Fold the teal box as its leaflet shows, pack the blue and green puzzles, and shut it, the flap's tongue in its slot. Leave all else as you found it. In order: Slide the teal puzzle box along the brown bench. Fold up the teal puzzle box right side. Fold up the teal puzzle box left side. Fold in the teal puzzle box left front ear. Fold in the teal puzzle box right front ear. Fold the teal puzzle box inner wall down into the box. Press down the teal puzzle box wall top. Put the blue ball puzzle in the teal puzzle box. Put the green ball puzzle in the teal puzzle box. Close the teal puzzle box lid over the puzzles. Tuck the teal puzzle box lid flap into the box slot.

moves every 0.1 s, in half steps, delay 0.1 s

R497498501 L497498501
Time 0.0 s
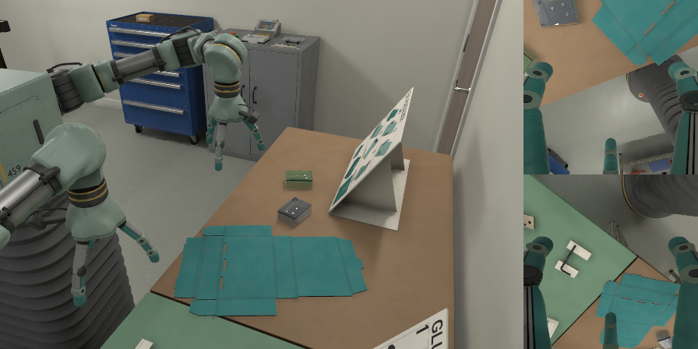C532 R435626383500600500527500596142t500418647i571541647m429541647e397583327 L487614472500600500472500404142t500582647i571459647m429459647e456566535

R497494501 L497494501
R497484501e502486501 L497482501e502486494
R498466499e502470501 L498466499e502470494
R498448499e502454501 L496448499e502454494
R498434499e501442503 L496436499e502442494
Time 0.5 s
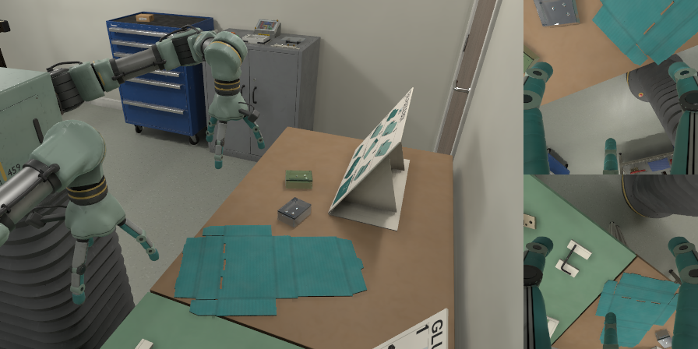C532 R435625383500600500527500596142t500418647i571541647m429541647e397581327 L487613472500600500472500404142t500582647i571459647m429459647e456564535

R497430501e501436503 L496430501e502438494
R497434501e501438503 L497434501e502440494
R497440501e502444501 L497440501e502444494
R497444501e502448501 L497444501e502448494
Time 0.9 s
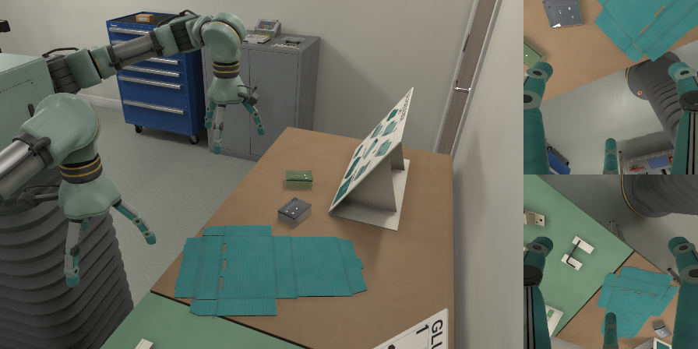C532 R435615383500600500528500596142t500418647i571541647m429541647e397571327 L486603472500600500472500404142t500582647i571459647m429459647e456554534

R497448501e502450501 L498448499e502450494
R497448501e502452501 L497448501e504452495
R497446501e502448501 L497444501e504448495
R497442501e502444501 L497440501e504444495
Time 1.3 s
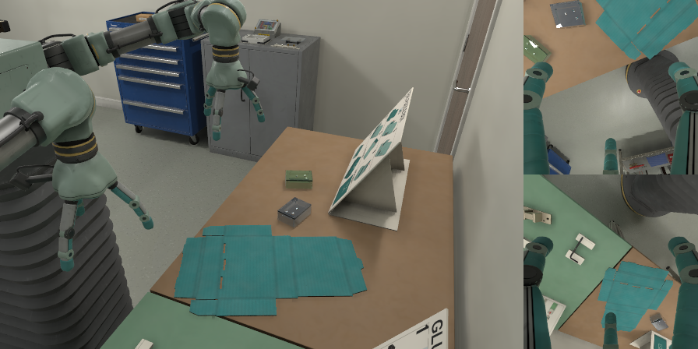C532 R435605383500600500528500596142t500418647i571541647m429541647e397562327 L487593472500600500472500404142t500582647i571459647m429459647e456546534

R497442501e502444501 L497442501e504444495
R497450501e502450501 L497452501e504450495
R497466501e502464501 L497466501e503464497
R498482499
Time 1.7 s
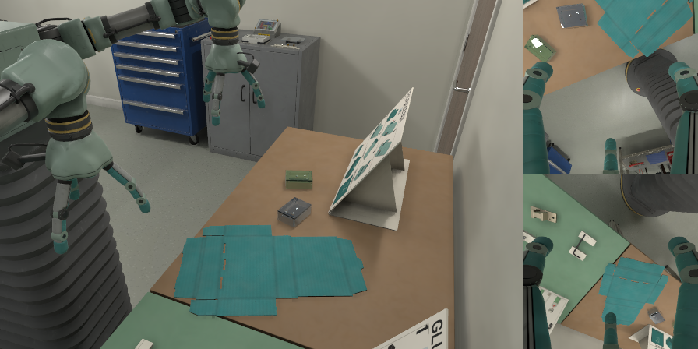C532 R435596383500600500527500596142t500418647i571541647m429541647e397553327 L487584472500600500472500404142t500582647i571459647m429459647e456536534

hold
hold
hold
hold
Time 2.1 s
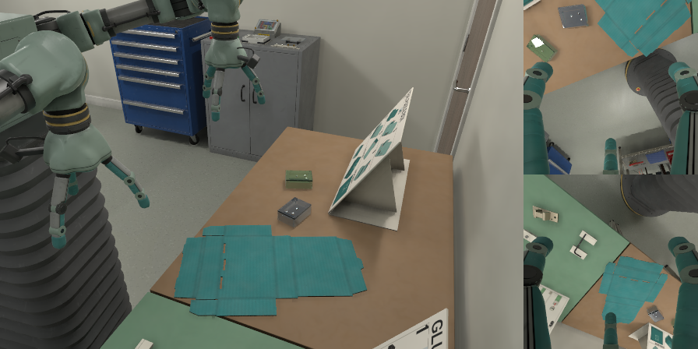C532 R435594383500600500527500596142t500418647i571541647m429541647e397551327 L487582472500600500472500404142t500582647i571459647m429459647e456534535

hold
hold
L496496499 B499506497
B497517491
B496532484
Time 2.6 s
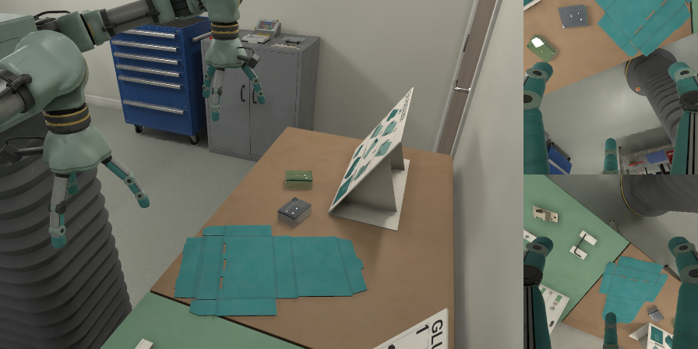C532 R435594383500600500527500596142t500418647i571541647m429541647e397551327 L487582472500600500472500404142t500582647i571459647m429459647e456534535

B495543479
B493551476
B493554474
B493553475
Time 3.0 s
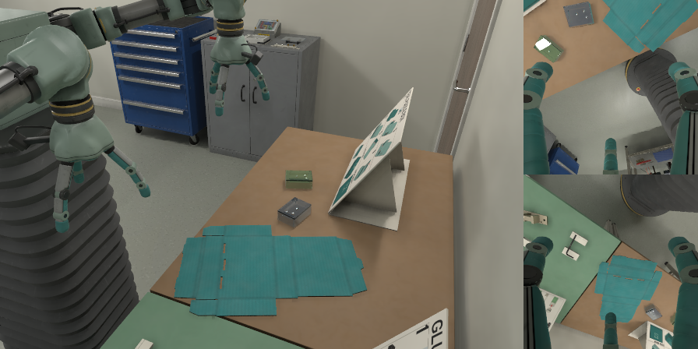C532 R434594395500600500533500594142t500418647i571541647m429541647e393550341 L490582480500600500467500406142t500582647i571459647m429459647e463534546

B494545478
B495533483
B498519490
hold
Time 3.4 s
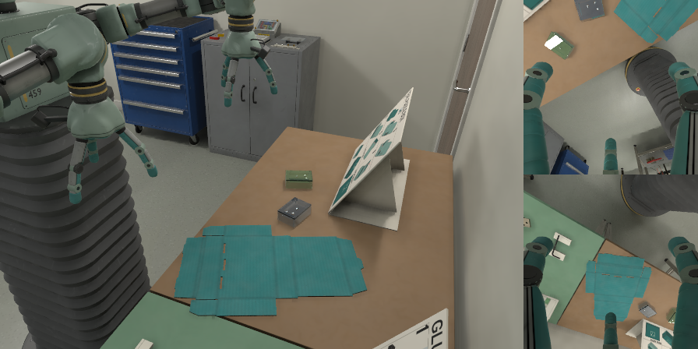C532 R433594410500600499539501592142t500418647i571541647m429541647e388551357 L495582492500600499461499408142t500582647i571459647m429459647e472534556

hold
hold
R496496505
hold
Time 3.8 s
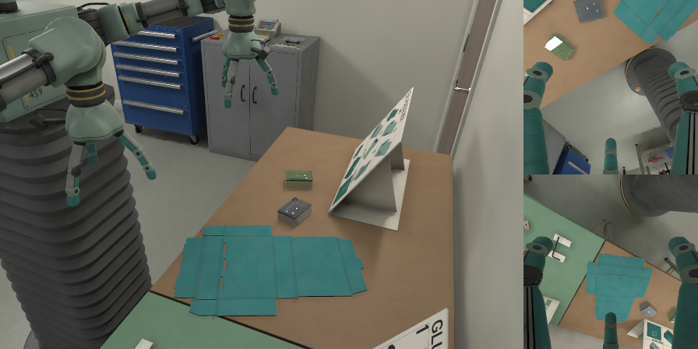C532 R433594408500600501540500592142t500418647i571541647m429541647e387551358 L495582490500600500460500408142t500582647i571459647m429459647e473534556

hold
hold
hold
hold
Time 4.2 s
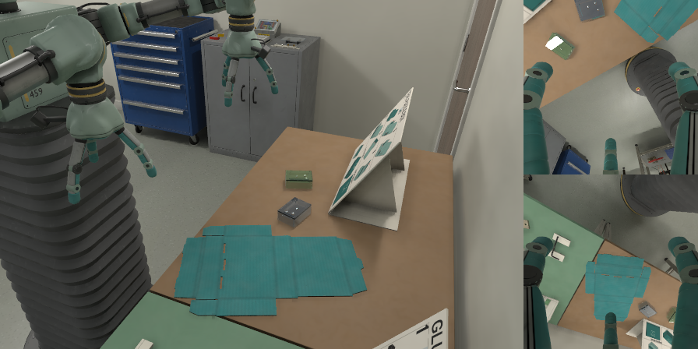C532 R433594410500600500540500592142t500418647i571541647m429541647e388551358 L495582492500600500460500408142t500582647i571459647m429459647e472534557

hold
Rt500515506i493497503m506496503
Rt500547510i480490508m519489508
Rt500576503i459480510m539477510
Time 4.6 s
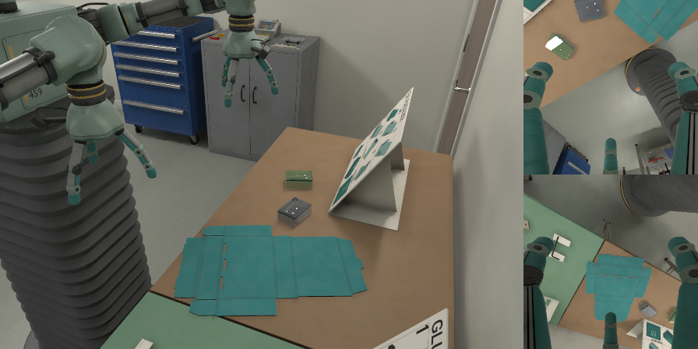C532 R433594410500600500540500592142t500419647i571541647m429541647e388551358 L495582491500600500460500408142t500582647i571459647m429459647e473534557

Rt500592480i451476506m547472506
Rt500569473i464483502m534480502
Rt500536479
hold
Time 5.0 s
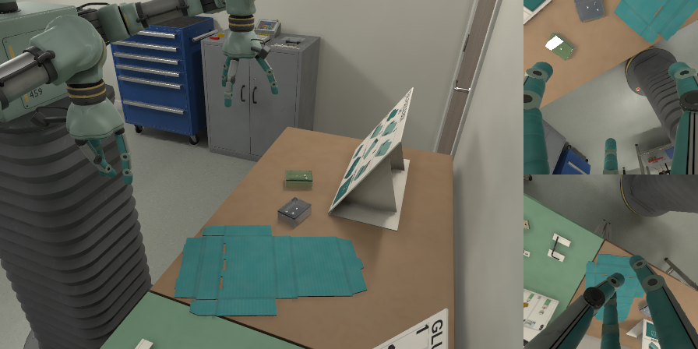C532 R433594410500600500540500592037t500521640i523518657m474514657e388551358 L495582491500600500460500408142t500582647i571459647m429459647e472534557

Rt500499501i496497497m505497497
Rt500490507i494494486m507496487
Rt500478513i497494468m505497469
Rt500472514i504498459m498502459
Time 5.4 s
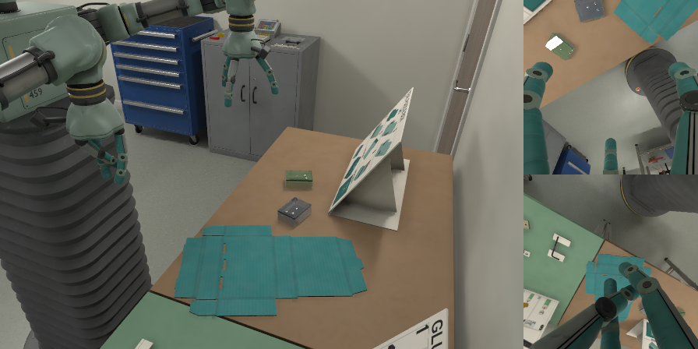C532 R433594410500600500540500592024t500528634i511511652m486507652e388551358 L495582491500600500460500408142t500582647i571459647m429459647e472534557

Rt500478510i508502468m496503468
Rt500484507i502503483m497504483
Rt500494501i503502494m497503493
Ri502501497
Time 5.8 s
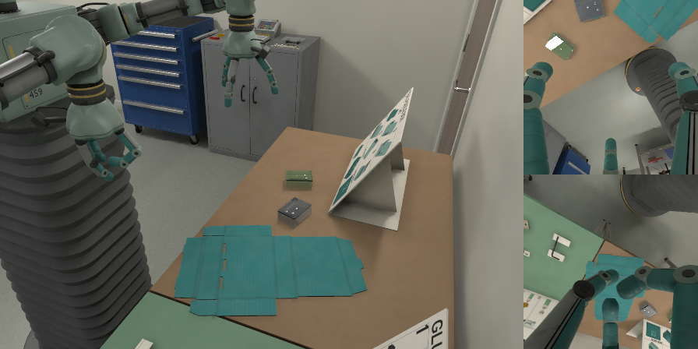C532 R433594410500600500540500592007t500503647i514508612m486507613e388551358 L495582491500600500460500408142t500582647i571459647m429459647e472534557

Rm499501498
hold
R497500503502496501500
R498502508504492499500
R498506512508488501500
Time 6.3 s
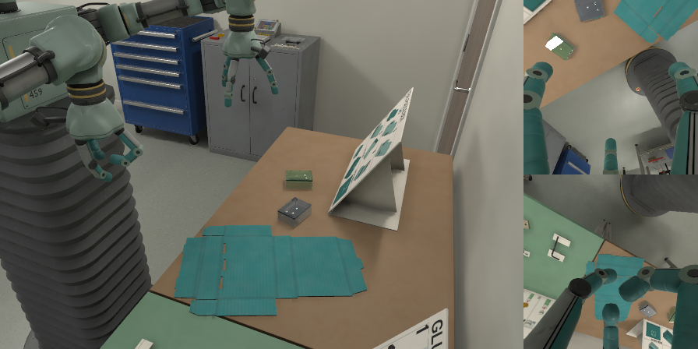C532 R433594410500600500540500592009t500500647i517509608m484510609e388551358 L495582491500600500460500408142t500582647i571459647m429459647e472534557

R499508516510482501500
R499512521515478501500e500512500
R500514525517472499500e500514500
R500516532521468499500e499516497
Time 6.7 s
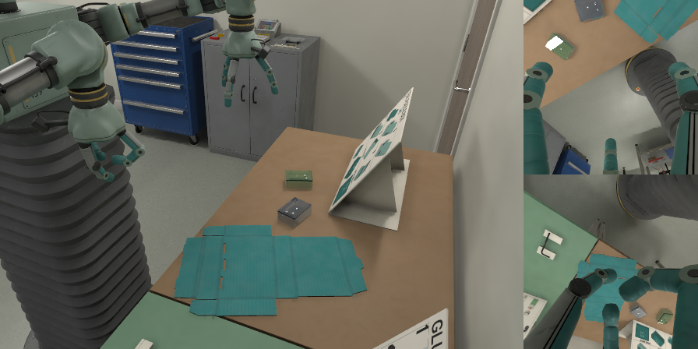C532 R433596412499600505531495595009t500500647i517509608m484510609e388553358 L495582491500600500460500408142t500582647i571459647m429459647e472534557

R501518536526464498500e497520497
R501518542531460495500e498522499
R502518547535458495500e493528496
R502516553539456490500e494532498
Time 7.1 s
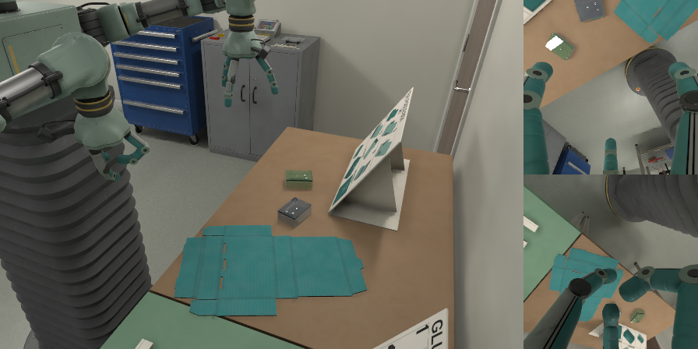C532 R434599418498598518512482598009t500500647i517509608m484510609e387555358 L495582491500600500460500408142t500582647i571459647m429459647e472534557

R502512558544456487500e492534498 L497496501
R505510563548456482500e490534497
R508506566551458479500e489540496
R512500567555460474500e490542499
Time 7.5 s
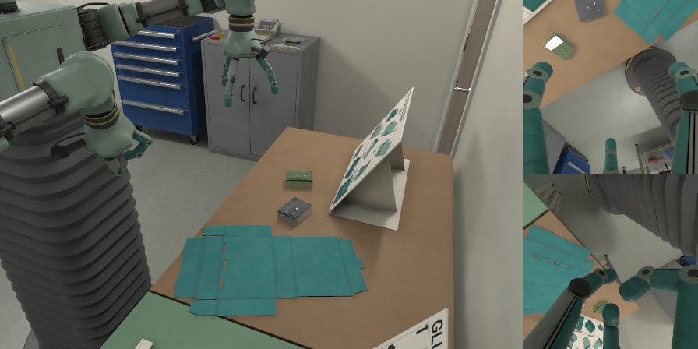C532 R434601428496592540486460590009t500500647i517509608m484510609e386560357 L495582491500600500460500408142t500582647i571459647m429459647e472534557

R516492566559466469500e486542498
R523484564560472463500e487544500
R529478560562478459500e484546499
R538472552562486453500e483548501
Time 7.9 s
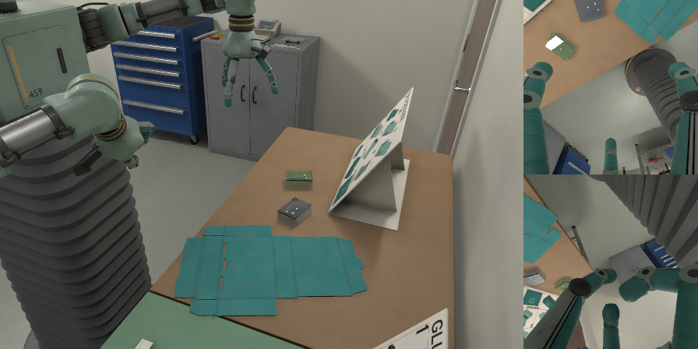C532 R437601438498578563463441572009t500500647i517509608m484510609e383567357 L495582491500600500460500408142t500582647i571459647m429459647e472534557

R547468543561496448500e479548499
R558466529560508446500e479550501
R569468514553518446500e477548501
R580472494547530446500e476550503
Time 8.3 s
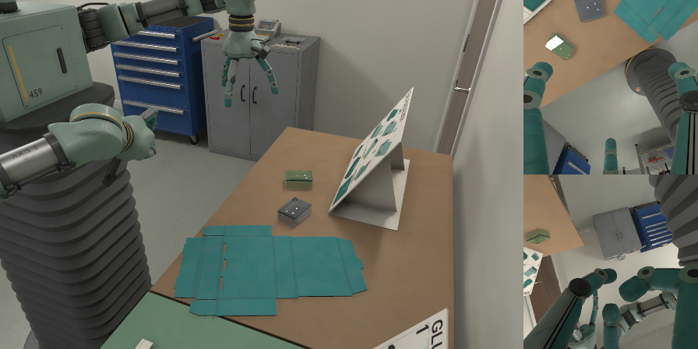C532 R445595448511547588439433543009t500500647i517509608m484510609e380574357 L495582491500600500460500408142t500582647i571459647m429459647e472534557

R588480474541542446500e473550504
R596494451531552449500e471552505
R599510429521562454500e469550505
R597532408509568461500e468550507
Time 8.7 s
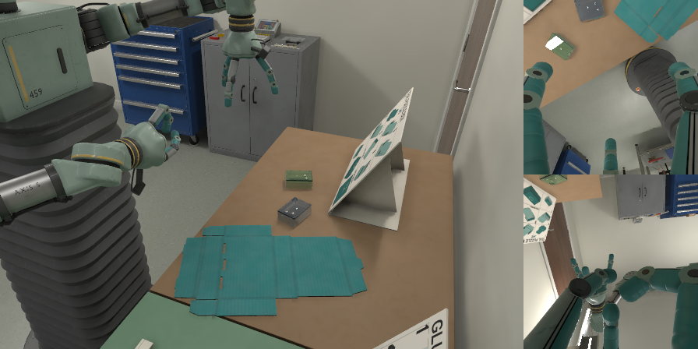C532 R458591446534520592429442539009t500500647i517509608m484510609e376582357 L495582491500600500460500408142t500582647i571459647m429459647e472534557

R590554391497574470500e468548507
R583572376488578479500e470548509
R574582371482580490500
R567584372479578499500e486544517
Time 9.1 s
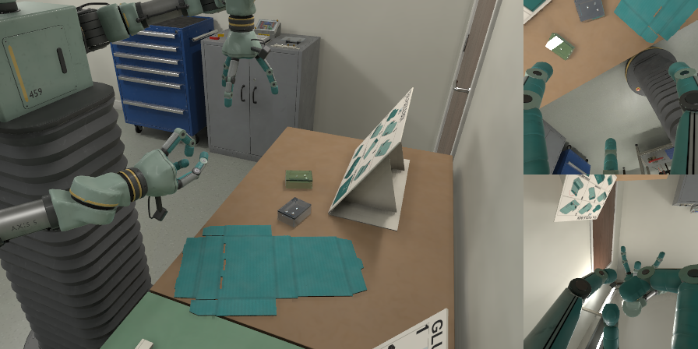C532 R477598428572505569440456566009t500500647i517509608m484510609e370589358 L495582491500600500460500408142t500582647i571459647m429459647e472534557

R563574384480572508500e503544522
R561562404486566517500e520542528
R558548424494560523500e535542535
R555538447501554528500e548540541
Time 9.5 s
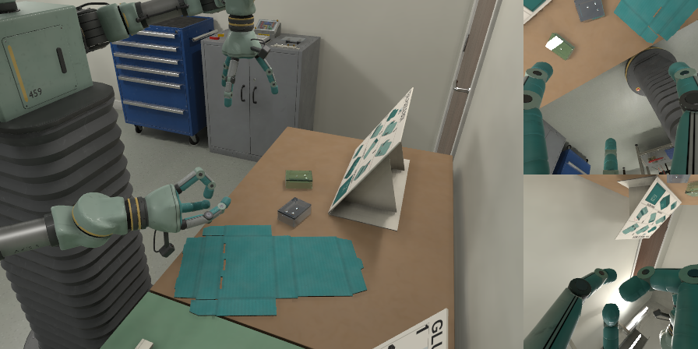C532 R488611407594512533473463589009t500500647i517509608m484510609e368596360 L495582491500600500460500408142t500582647i571459647m429459647e472534557

R545536464507548532500e552540546
R536538480507542538500e555536550
R520546496507534542500e555534550
R508552509508524547500e553532551
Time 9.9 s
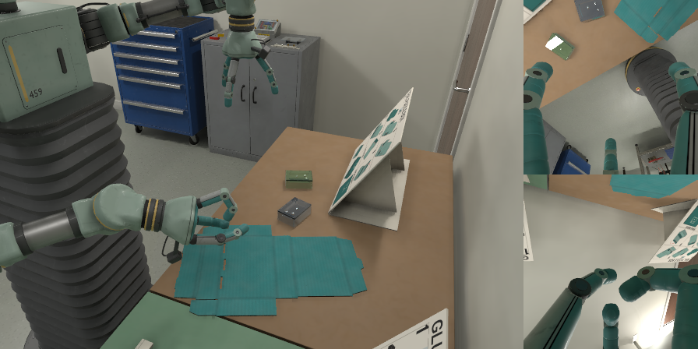C532 R497618398596528507505460592009t500500647i517509608m484510609e375602367 L495582491500600500460500408142t500582647i571459647m429459647e472534557

R494558517511516550500e548528547
R486558518512512552500e543522543
R474556515516508554500e539512534
R467548504519508552500e532502523
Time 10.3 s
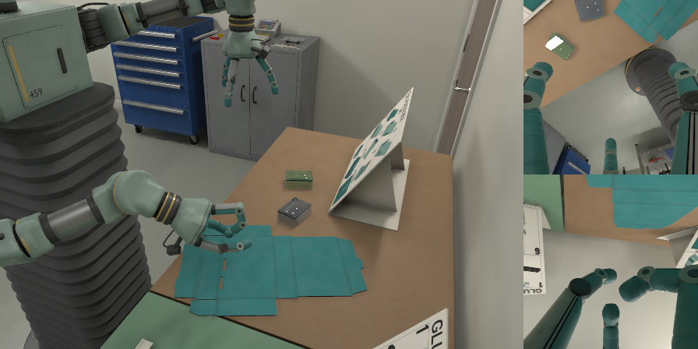C532 R497629399585553498527460587009t500500647i517509608m484510609e382607374 L495582491500600500460500408142t500582647i571459647m429459647e472534557

R461540491522508549500e524492510
R458528482523510545500e519482500
R456520473524510542500e515476492
R457510469526512538500e513474487
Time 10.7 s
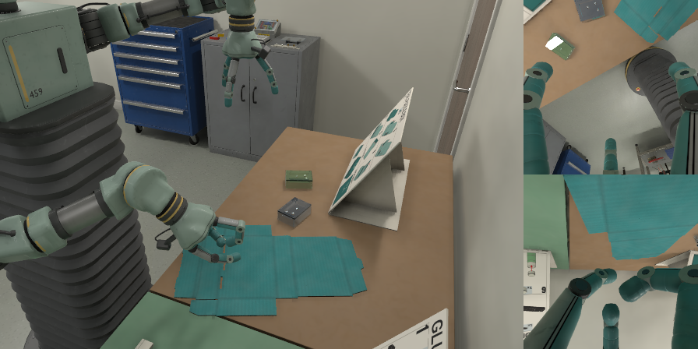C532 R491637399567574502542460581009t500500647i517509608m484510609e386607376 L495582491500600500460500408142t500582647i571459647m429459647e472534557

R457504469524512535500e511472485
R459498472523512533500e509474486
R461492477522510528500
R464488480521508526500
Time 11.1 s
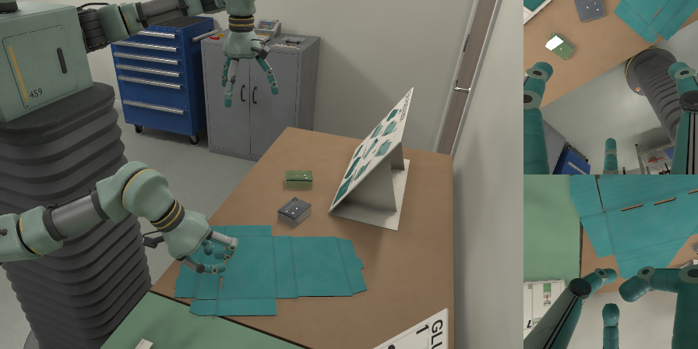C532 R484639394551586509556459572009t500500647i517509608m484510609e387603373 L495582491500600500460500408142t500582647i571459647m429459647e472534557

R468488483520506521500
R471486486519506519500
R472486489518504516500e506488496
R475484492514504515500
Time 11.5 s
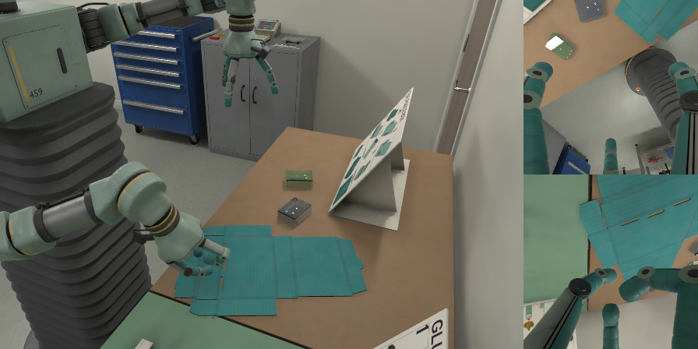C532 R479638392541590517563459566009t500500647i517509608m484510609e387599371 L495582491500600500460500408142t500582647i571459647m429459647e472534557

R479486493513502513500
R483486494510502509500
R487488496508502507500
R490490497
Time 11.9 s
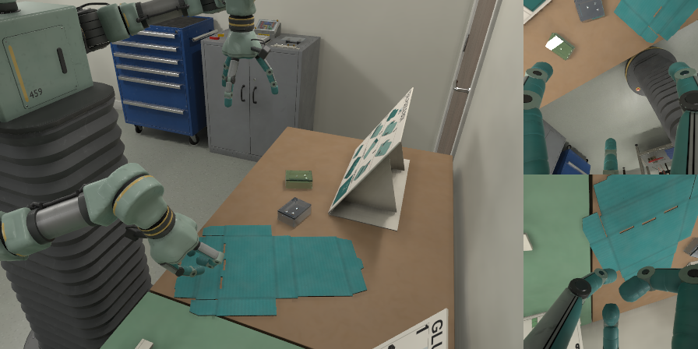C532 R475636390533591524568459560009t500500647i517509608m484510609e387597369 L495582491500600500460500408142t500582647i571459647m429459647e472534557

R492494499503500503500
hold
hold
hold
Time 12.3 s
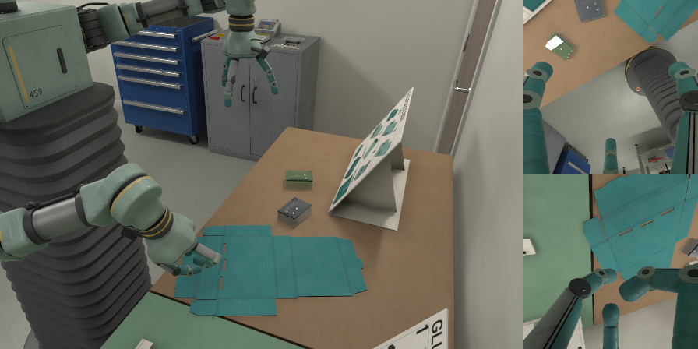C532 R474635390531591526570459559009t500500647i517509608m484510609e386596369 L495582491500600500460500408142t500582647i571459647m429459647e472534557

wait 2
R497496501
R497494503
hold
R497494503
hold
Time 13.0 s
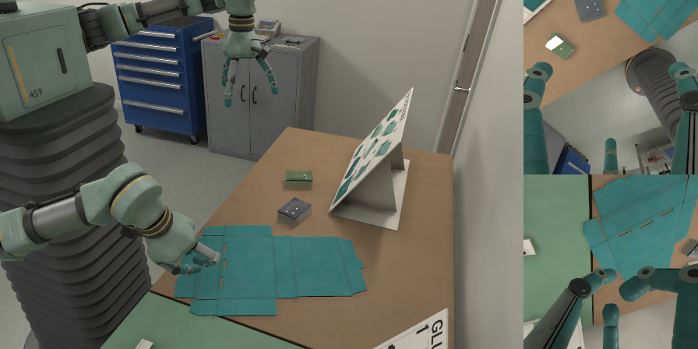C532 R474635390531591526570459559009t500500647i517509608m484510609e386596369 L495582491500600500460500408142t500582647i571459647m429459647e472534557

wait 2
Lt500494503i497501502m503502502
Lt500466510i483508507m516509507
Lt500434508i463518510m535521510
Lt500413491i454523508m545527508
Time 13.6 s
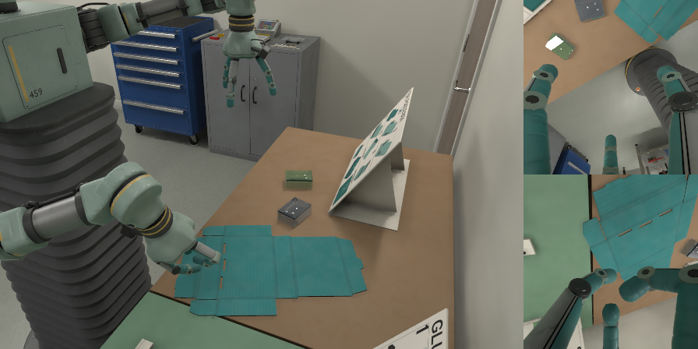C532 R474635390531591526570459559009t500500647i517509608m484510609e386596369 L495582491500600500460500408134t500571651i567461649m433462649e472534557

Lt500420474i458521502m540524502
Li474513499m525515499
hold
Lt500496497i495503498m506503498
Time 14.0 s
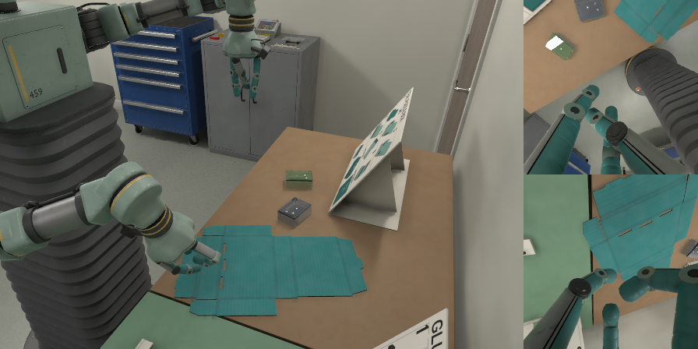C532 R474635390531591526570459559009t500500647i517509608m484510609e386596369 L495582491500600500460500408033t500470633i517485656m481490656e472534557

Lt500503502i493506492m508504492
Lt500520512i497505476m505502476
Lt500527514i501504461m501500461
Lt500525511i509498463m492495463
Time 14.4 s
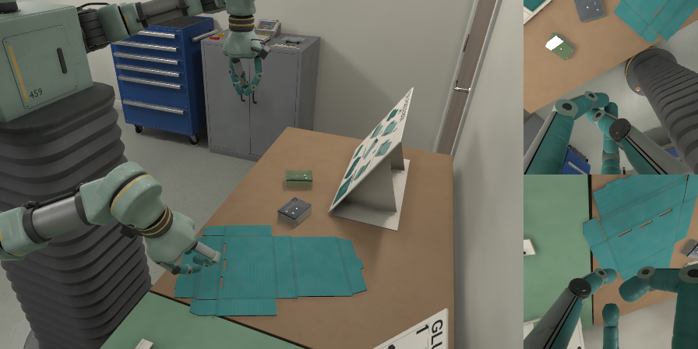C532 R474635390531591526570459559009t500500647i517509608m484510609e386596369 L495582491500600500460500408010t500479639i508494640m492496639e472534557

Lt500520509
Li502496491m498496490
Lt500504501i502498497m498498497
Li501499498m499499498
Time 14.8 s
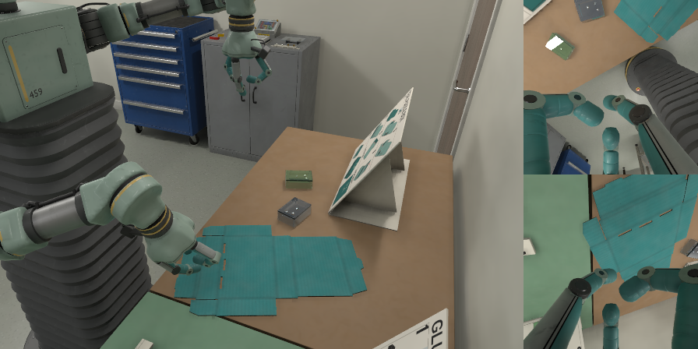C532 R474635390531591526570459559009t500500647i517509608m484510609e386596369 L495582491500600500460500408010t500498646i516491611m484491610e472534557

hold
L496500499
L495502496497500501500
L494508492496498501500
L494512487493498502500e504510493
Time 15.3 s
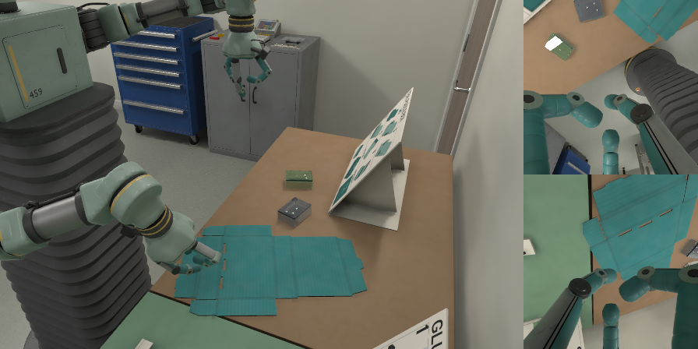C532 R474635390531591526570459559009t500500647i517509608m484510609e386596369 L495582491500600500460500408010t500500647i516490608m484490608e473534557

L492518480491498503500e504512493
L489522475490498505500e505514491
L485526470487496506500e506518489
L482530465485494506500e508526490
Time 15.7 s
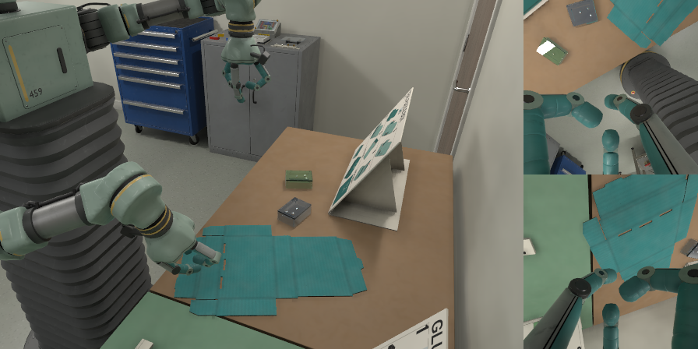C532 R474635390531591526570459559009t500500647i517509608m484510609e386596369 L494585488498600495461495408010t500500647i516490608m484490608e473536557

L480534460482494509500e508526490
L476536452480492510500e508530490
L471538446477490513500e508532490
L464540442474488517500e507538492
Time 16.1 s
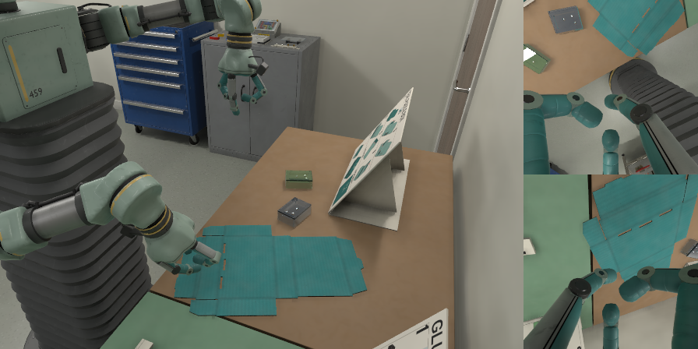C532 R474635390531591526570459559009t500500647i517509608m484510609e386596369 L491592480493599485466483408010t500500647i516490608m484490608e474539556

L459538438472484520500e507540492
L454536435469482524500e506544494
L451534429468478527500e506548494
L446532426467476531500e506546489
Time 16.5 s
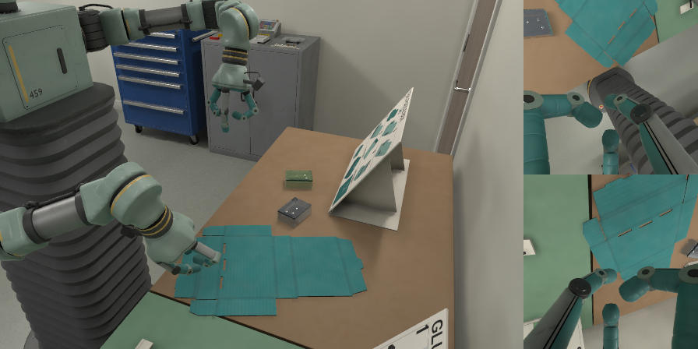C532 R474635390531591526570459559009t500500647i517509608m484510609e386596369 L484598469484594469477466409010t500500647i516490608m484490608e475545555

L443528423465472535500e504552493
L441524422465468541500e504554493
L439516421466464546500e501556496
L441508424466460552500e501558492
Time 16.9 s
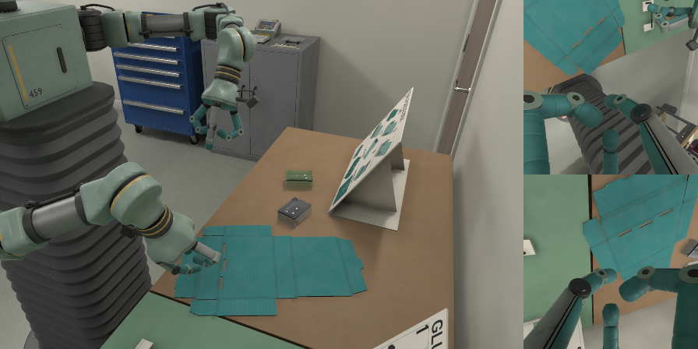C532 R474635390531591526570459559009t500500647i517509608m484510609e386596369 L476602457474584452496449414010t500500647i516490608m484490608e476553555

L443502424466456558500e498564493
L448494426467454563500e496562499
L453492430468450567500e494564498
L464490436470448572500e492568498
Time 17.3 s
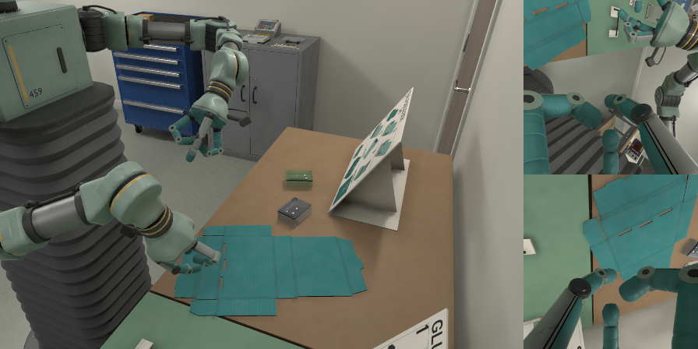C532 R474634390531591526570459559009t500500647i517509608m484510609e386595369 L467603444465563431533439428010t500500647i516490608m484490608e475562554

L476486439472446579500e490570497
L488482446473444584500e488570498
L501484452474442586500e486570498
L513486460476442587500
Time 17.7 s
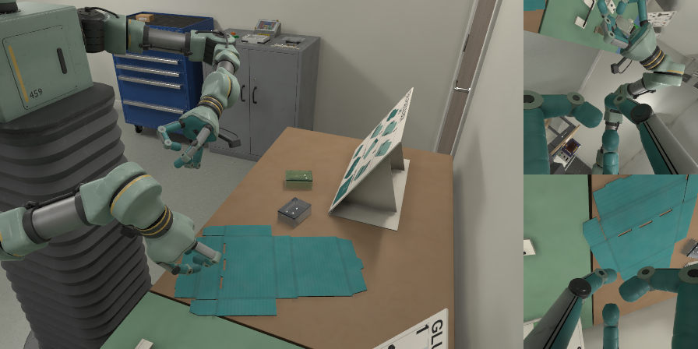C532 R474635390531591526570459559009t500500647i517509608m484510609e386596369 L462600431469532411580457457010t500500647i516490608m484490608e474572554

L526488466477440589500
L537492472479440590500
L548494476479438590500
L557500479480438588500
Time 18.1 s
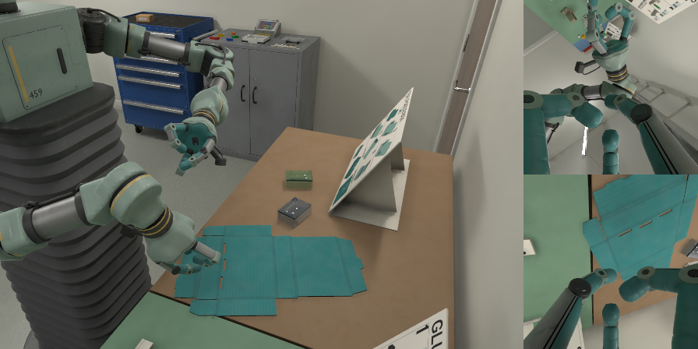C532 R474635390531591526570459559009t500500647i517509608m484510609e386596369 L466598426487512402599495486010t500500647i516490608m484490608e472581554

L565506481480438586500
L568514484483438583500
L569522489488438580500
L561530493492440577500e490532453
